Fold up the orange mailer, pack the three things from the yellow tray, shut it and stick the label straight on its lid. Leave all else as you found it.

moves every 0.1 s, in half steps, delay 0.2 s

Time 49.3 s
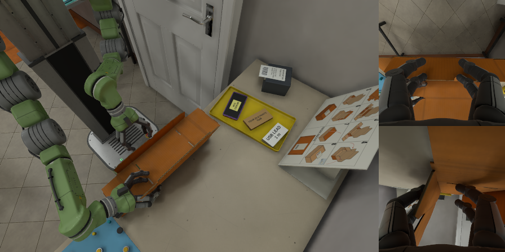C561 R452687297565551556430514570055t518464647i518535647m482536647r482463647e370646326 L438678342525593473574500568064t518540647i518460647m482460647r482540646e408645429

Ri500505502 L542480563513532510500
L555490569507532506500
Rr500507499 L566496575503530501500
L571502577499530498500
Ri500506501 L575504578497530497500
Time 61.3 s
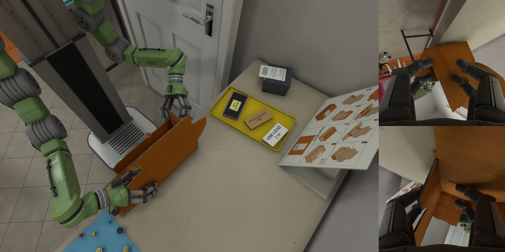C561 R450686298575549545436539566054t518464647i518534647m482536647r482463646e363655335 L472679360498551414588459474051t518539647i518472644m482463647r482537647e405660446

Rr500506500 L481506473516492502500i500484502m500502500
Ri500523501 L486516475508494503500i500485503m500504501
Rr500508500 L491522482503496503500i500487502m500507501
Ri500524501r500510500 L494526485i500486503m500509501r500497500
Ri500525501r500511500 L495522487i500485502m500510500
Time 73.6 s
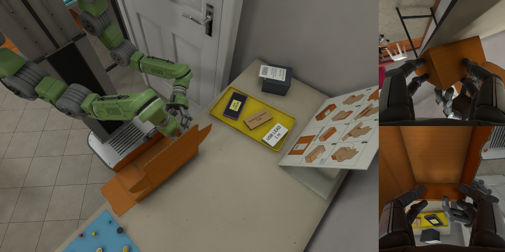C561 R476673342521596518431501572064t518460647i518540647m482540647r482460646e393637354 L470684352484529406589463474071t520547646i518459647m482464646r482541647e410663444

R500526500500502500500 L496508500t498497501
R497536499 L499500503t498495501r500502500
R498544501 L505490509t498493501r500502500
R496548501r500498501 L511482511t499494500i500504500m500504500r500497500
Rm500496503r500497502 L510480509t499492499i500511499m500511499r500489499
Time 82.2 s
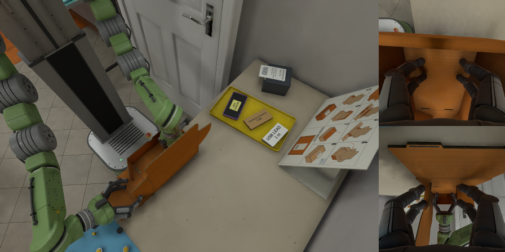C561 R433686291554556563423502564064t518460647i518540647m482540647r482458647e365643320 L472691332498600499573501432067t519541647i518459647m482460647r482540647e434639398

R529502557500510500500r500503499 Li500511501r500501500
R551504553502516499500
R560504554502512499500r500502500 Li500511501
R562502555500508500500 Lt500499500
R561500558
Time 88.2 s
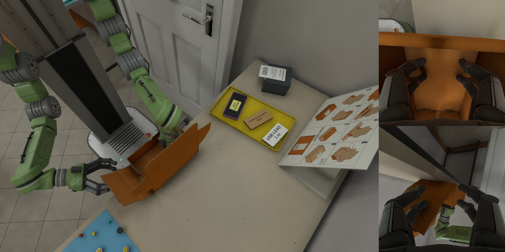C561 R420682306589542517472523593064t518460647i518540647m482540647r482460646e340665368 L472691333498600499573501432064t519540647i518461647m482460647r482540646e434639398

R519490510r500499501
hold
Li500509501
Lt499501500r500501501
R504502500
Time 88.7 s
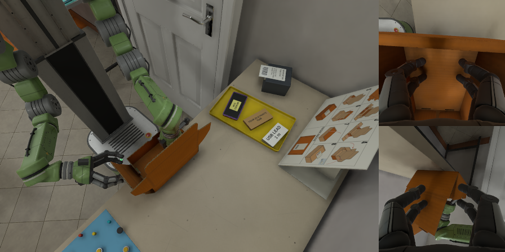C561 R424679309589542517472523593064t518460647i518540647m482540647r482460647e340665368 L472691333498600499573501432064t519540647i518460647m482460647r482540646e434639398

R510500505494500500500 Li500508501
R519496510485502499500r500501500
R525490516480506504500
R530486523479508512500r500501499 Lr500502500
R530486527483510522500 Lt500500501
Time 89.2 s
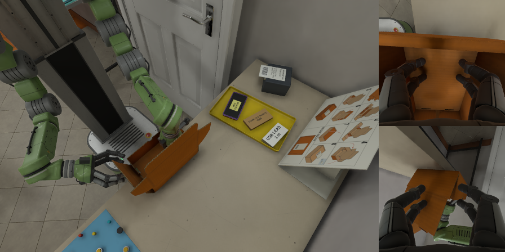C561 R427678311589544511473532591064t518460647i518540647m482540647r482459647e339665372 L472691333498600499573501432065t518541646i518460646m482460647r482539647e434639398

R527488526488512528500
R527492524490512530500 Lr500503500
R525498525493510526500 Lt501500500r500501500
R523508521495506519500r500502500
R518518514496502512500 Lr500499500
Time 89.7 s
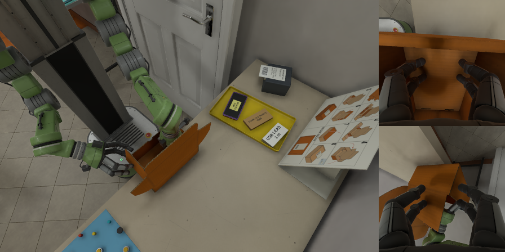C561 R433676317577564496475536590064t518460647i518540647m482540647r482458646e338664373 L472691333499600499573500432065t518541647i518460646m482460647r482541647e434640398

R513528506 Lt500499500
R508536499502498499500r500504501 Lr500498500
R505540496503498497500r500505501
R503538497505496496500r500506501
R503530497t500504500i500495500m500495500r500507500 Lr500498500
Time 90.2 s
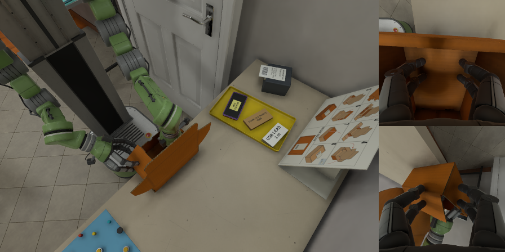C561 R435680319575566493475538589066t518459647i518540647m482540647r482457646e337664374 L472692333498600499573500432065t519541647i518460646m482460647r482541646e434640398

Rt500509499i500488499m500488499r500512499
R502514499t500510498i500487498m500487498r500513498 Li500508502
Rt500510499 Lt500498500r500498500
Rt500508499i500496499m500492499r500509499 Li500508502
Rt500507500i500497500
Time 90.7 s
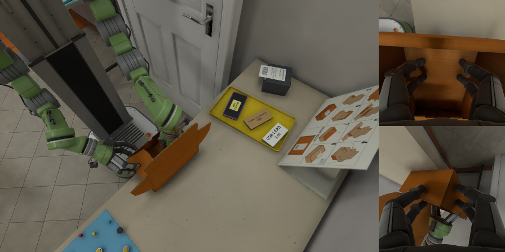C561 R435683318576564495475538589054t519461646i518531646m482535646r482462646e337665375 L472692333498600499573500432065t519541647i518460646m482460647r482540646e434639398

Rt500505500i500499500m500495500r500504500 L498520505
Rt500504500i500501500m500497500r500503500e502498499 L497500503496502501500i500508502r500498501e497516510
Ri500502501m500498500r500501501 L496478500493504503500r500499501
Rt500503500i500502501m500498500 L493452492488506507500t500501500i500504500r500501500
Ri500502501m500499500r500500501 L487438488484504513500t500501500i500496499
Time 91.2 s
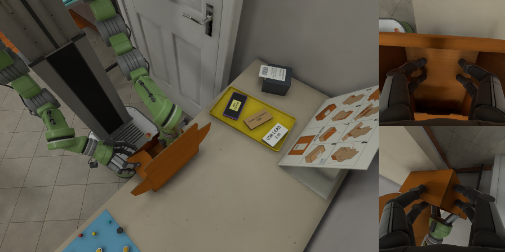C561 R435683318576564495474538589054t519462646i518532646m482536646r482464646e337665375 L471691333497600499572501431058t519539647i518465648m482460647r482539647e434640399

Rt500502500i500502500r500499500 L476442483479502519500i500494499
R499512503503500501500 L466450474478500521500i500494499
L456456459485500517500i500496499
R498512501505496496500i500501500 L449470451491500510500
R496516500507492484500t499502500m500500501 L449496451
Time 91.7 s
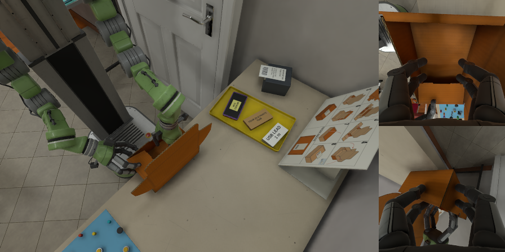C561 R436683318577564495475538589058t519461646i518535646m482536646r482463646e337665375 L463675325483597482571500429062t519540647i518461647m482460647r482540647e435635399

R495520498510490477500 L457518461499500503500
R492520497512488472500t499500500i500504500m500503500r500499500 L473530476
R492522497514486469500 L489532487
R495522498514486469500 L494528496
R495520498512488472500 L494526496
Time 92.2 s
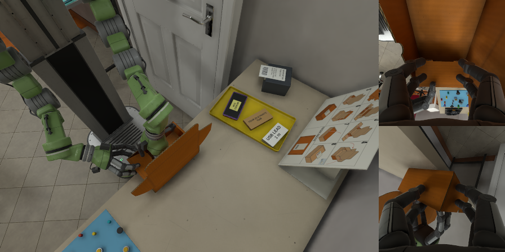C561 R435684318588547505474538589061t519459646i518536646m482537647r482461646e336666376 L454678316480596481571500429064t519540647i518460646m482460647r482540647e432636395

R495518498512492480500 L489534489
R497514499509496490500t500505501i500498500m500498500r500503500 L485540484
R498512501t500506501i500497500m500497500r500505500 L483536485
R501510502t500507500i500496499m500496499r500506499 L482528486
R501508504504498500500t499506500i500498500m500498500r500505499 L483516485
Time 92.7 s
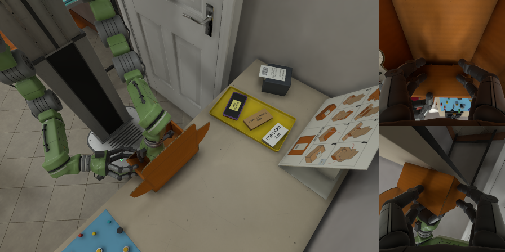C561 R434685317595529513476538589064t519458646i518537646m482537647r482460647e337668376 L451687313480596480571500429064t519540647i518460646m482460647r482540646e430638394

R502506506t499505500i500500501r500503499 L478512481r500501501
R505506507t499505500i500501500m500502500 L472510479
R507506508i500501500 L469510476m500501501
R511504511t498511500i500497499m500497499r500509499 L469510476
R513504512t498518500i500491499m500490499r500515498 L468512478m500500502
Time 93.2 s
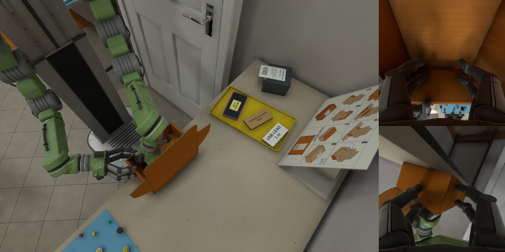C561 R433685316595530511478537590069t520452645i518536646m482536646r482458647e337667376 L449688310481596481571500429064t519540647i518460646m482460646r482541646e430638392

Rt498525499i500482497m500482497r500524496 L472512483
R514508514t497527498i500481496m500481496r500527495 Lr500500502
R512514515t497524498i500487497m500489497r500520497 Lm500499502r500499502
R512520515t497519500i500495499m500502501r500508499
R511526513t497517500i500498500m500505501r500504500 Lm500498502
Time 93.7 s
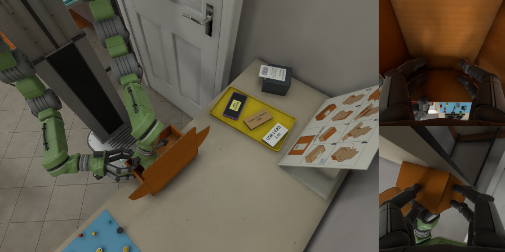C561 R433684316595529510479537590061t522452646i518529645m482523644r482467646e336667377 L447688309481596481571500429064t519540647i518460646m482461646r482542647e429637391

R511530513t497516500i500499500m500506502r500503500 Lr500498501
Rt497515500i500501500m500507501r500503500 L486508491
R511526511t497514501i500502501m500506501r500502500 L492506495m500496501r500497500
R509520507t497514501i500503501m500505501r500502500 L499506503r500496500
R507516506t497513501i500504501m500504501r500502500 L508498510m500495501r500495499
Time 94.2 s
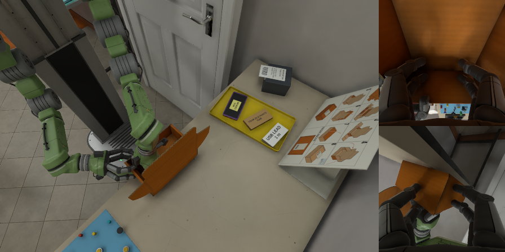C561 R433685316595529510479540589063t522451645i518530645m482529646r482462646e336668377 L447689309481596481571500429064t519540647i518460646m482462647r482543648e429637391

R507514506t497510501i500507500m500506500r500501500 L515478518m500495501
R505514507t498512500i500502500m500502500 L517450517m500500499r500496499
Ri500499500r500501500 L506426510r500499500
Rt498514499i500492499m500495499r500505499 L492422501m500502499r500501500
Rt498516500i500489499m500492499r500507500 L476448494r500502500
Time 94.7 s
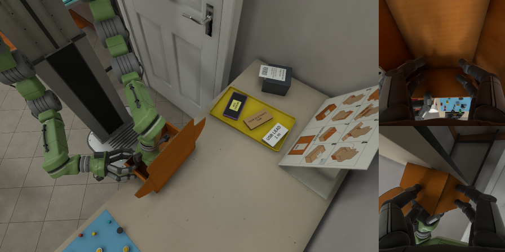C561 R434685316595529513476539589067t520453646i518536646m482535646r482463646e337668375 L449682312480596480571500429064t519540647i518460646m482458647r482538647e430635393

L474476493
Ri500492499r500505500 L486492497
Rt499514499i500493499m500499500
Rt499513499i500495499m500501500r500502499
Rt499512500i500497500m500502501r500501500
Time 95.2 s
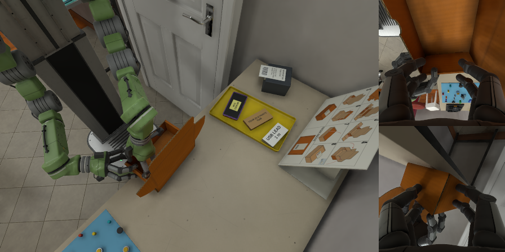C561 R434685316595529514475539589066t520454647i518535647m482530646r482465647e337668375 L445672311481596481571500429064t519540647i518460646m482460647r482540647e428632391

Rt498511500m500503501r499500500
Ri500498500
Rm500501500
Ri499495499m500500499r499501500 L501500504
Rt499513499i499494499m500498499r499502500
Ri499493499r499503500
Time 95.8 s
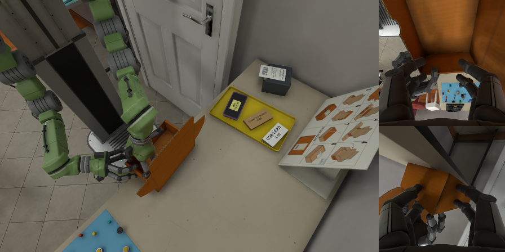C561 R434685316595529514475539589066t520454647i518536647m482533646r482464646e337668375 L445672311480596481571500429064t519540647i518460646m482460647r482540647e428632392

Ri499493499m500498500r499503500
Ri499495500r499503500
Ri499496500m500499500r499502500 L511498511500492500500
Rt498512500i499496500m500501500r499501500 L523500521500482500500
Rt498511500i499497500m500502500r499500500 L528524528500480500500
Ri499498500r499500500 L527550526500484500500
Ri499497499r499500500 L514566514500490500500
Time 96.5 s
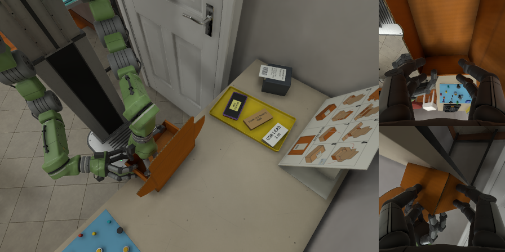C561 R434685316595529514475539589066t520454647i518535647m482532646r482464646e337668375 L449674314482596478577500437064t519540647i518460646m482460647r482540647e429634395

Rt499513499i499493499m500498500r499503500 L503566501
R500510504t499514499i499491499m500496500r499504500 L492554490
R500506504i499491499r499505500 L486532480
R500504504i499494500m500498500r499503500 L483516479
R500502504t498512500i499496500m500501500r499501500 L485506482
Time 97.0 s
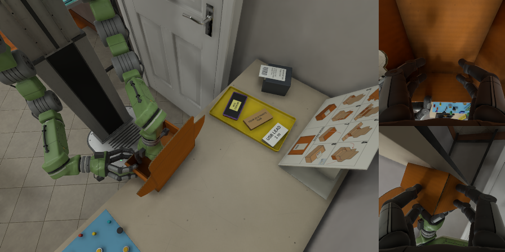C561 R434684316595529514475539589065t520454647i518535646m482531646r482465646e337668375 L450688314483596478580500440064t519540647i518460646m482460647r482540647e428640396

R500502506t498511500i499497500m500502500r499499500 L486502486
R501502508t498510500i499498500m500502500r499498500 L485498484
Ri499499500m500502500 L481498479
R504502509t498510500i499499500 L481498479m500501500r500501500
Rt498511499i499496499m500500501 L485496484
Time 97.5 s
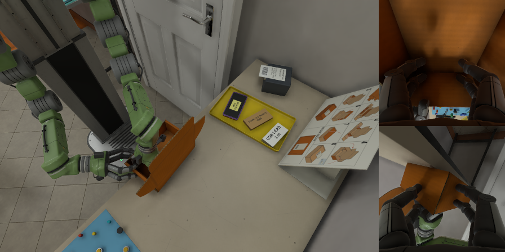C561 R434684317595530513475537589066t520453647i518535647m482533646r482465646e337668375 L447690310484596479580500440064t519540647i518460646m482459647r482539646e427639394

Rt498515499i500495499m500497499r500504499 L486496486
Rt498518499i500493499m500494499r500507499 Lr500501501
Lm500502501
hold
hold
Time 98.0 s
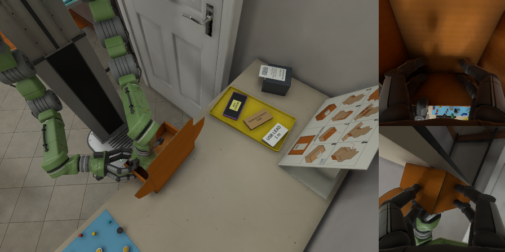C561 R434684316595530512477537590066t521451646i518533646m482530646r482464646e337667376 L446690309484596479580500439064t519540647i518460646m482459646r482540646e427639393

Rt498517500 Lr500502500
R507504512t498516500i500497500m500501500r500503500
R507508512t498515500i500499500m500502500r500502500
R507512512t498514500m500503500r500501500 Lm500502500
R507520512
R507524512t498516500i500497500m500500501r500504500
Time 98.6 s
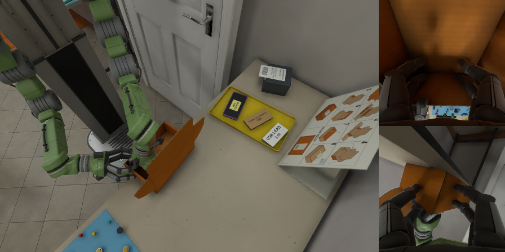C561 R434684316595529512477537590066t521451646i518533646m482531646r482464646e337667376 L446690309484596479579500439064t519540647i518460646m482460647r482540646e427639393

R506524510t498519500i500494499m500496500r500508499 Lr500501501
R506524510 L493496492
R505522509 L497494497
R503518507 L501492502496500501500
R502514506 L507490508i500498500
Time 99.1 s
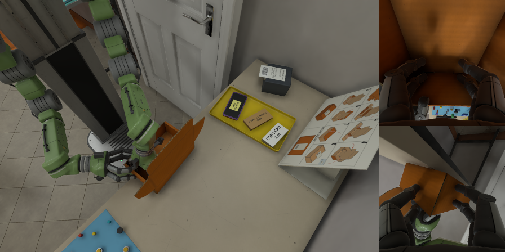C561 R434685316595529512477539589068t520450646i518533646m482530646r482463646e337668376 L446690309484596479580500439063t519540647i518461646m482461647r482541647e427639393

R502514506 L512476515r500499500
R500512506r500506500 L514458520m500499500
Rt499515500i500495500m500499500r500503500 L510440515r500499499
Rt499513500i500497500m500501500r500501500 L502428506501502502500
Ri500498500m500502500r500500499 L492436495
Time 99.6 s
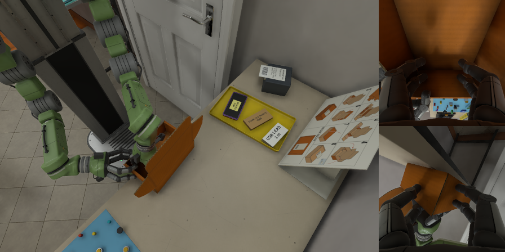C561 R434685316595529513476539589066t520452646i518535646m482530646r482465646e337668375 L448683312484596477580499439064t519540647i518460646m482461647r482541647e428637395

Rt499512500m500503500r500499500 L482460486
Ri500498500m500501500 L482484486
Rt499514500i500494500m500499500r500503500 L491496493
Rt499516499i500491499m500495499r500506499 L497498499
Rr500507499
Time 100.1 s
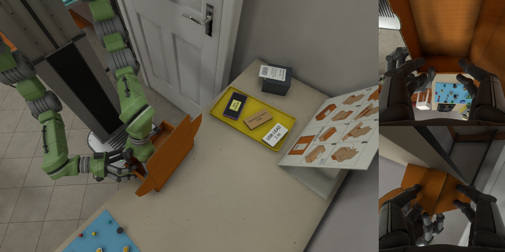C561 R434685316595529514475539589067t520452646i518535646m482532646r482464646e337668375 L445672309483596478579500439064t519540647i518460646m482460647r482540646e427632392

Ri500492499r500506499
Rt499509500i500496500m500499500r500503500 L499502503500498500500
Rt500501500i500499500m500501500r500499500e502500499 L495506504500494500500e495516504
Rt500499500i500501500m500502500r500498500 L494514507500494500500
Rt500499500i500502500m500503500r500498500 L496522506500496500500
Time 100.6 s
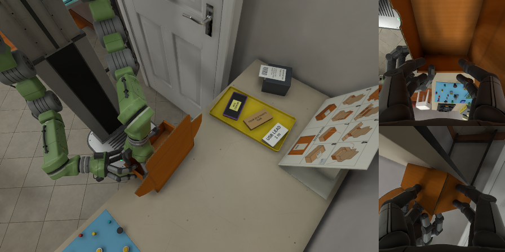C561 R434685316595529514475539589067t520452646i518535646m482531646r482465646e337668375 L444673309483596478580500440064t519540647i518460646m482460647r482540646e427633392

Rt500499500i500503500m500503500r500498500 L499526503
R499506503t500499500i500504500m500504500r500498500 L501528502
R497498499 L499536503
R495486493t499501501 L499542503r500500501
R492480490t499502501 L498544505
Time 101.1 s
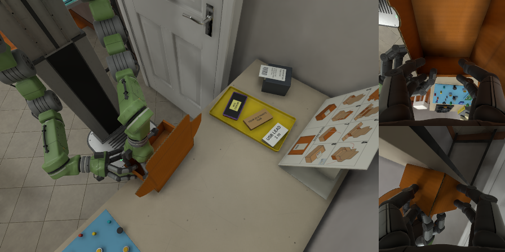C561 R434685317595529514475538589076t521446646i518538646m482534646r482460646e337667375 L444676309483596476581499442064t519540647i518460646m482459646r482540646e426636393

R489482487 L498540507m500502502r500501502
R490488487t499502500i500504500m500504501r500497500 L498528507
R496494489t499503500i500506500m500509501r500496500 L498508505m500502503r500501503
Rt499504500r500496500 L500490504m500502503
Rt499505500 L500478506r500501502
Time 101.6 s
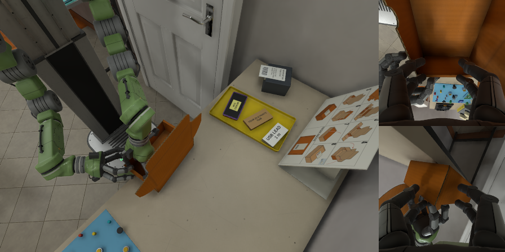C561 R431681314595529515475537590076t519449647i518541646m482537646r482459646e338667374 L444676310483595475581499442064t519540647i518460646m482459646r482540646e427636394

Rt500504500 L500474506m500501500
Rt500503500 L498482507m500500499r500500499
Rm500501500 Lm500499499r500499499
R499500503
hold
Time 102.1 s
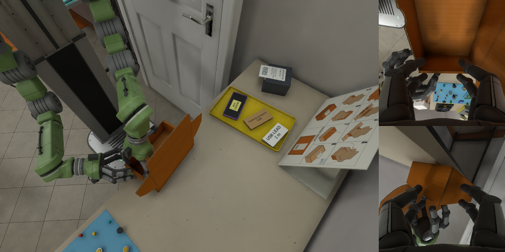C561 R431681314595529515475536590074t519454647i518545646m482544647r482456646e338667374 L444672310484596477581500442064t519540647i518460646m482461647r482541648e426634393

hold
hold
R498496505
R496496506
hold
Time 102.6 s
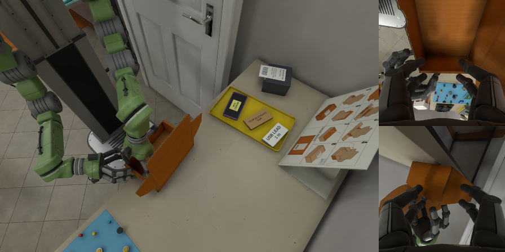C561 R431681314595529515475536590074t519455647i518545646m482545647r482456646e338667374 L444672310484596478581500442064t519540647i518460646m482460647r482540647e426634393

hold
hold
R495496493502492506500t500505500i500495500m500496500r500504500 L519494521
R490492487506484510500i500493500m500493500r500507500 L538490541
R487488477508478514500t500516498i500477497m500477497r500523497 L553486559
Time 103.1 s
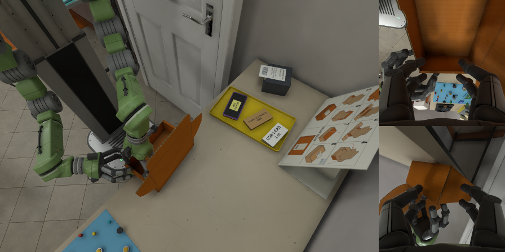C561 R430680313593531519470534589070t519457647i518543646m482543647r482457646e339667373 L447671313484596477581500442064t519540647i518460646m482460647r482540647e427634394

R485486474509476518500t500501500i500498500m500498500r500502500 L564484570500498500500
R484484470508474520500t500498500 L558486572498492501500
R484486470509472522500t500494501i500510501r500490501 L542492569494488502500
R484484470508472520500 L522496567491480504500
R485486474508476520500 L506500564487472505500
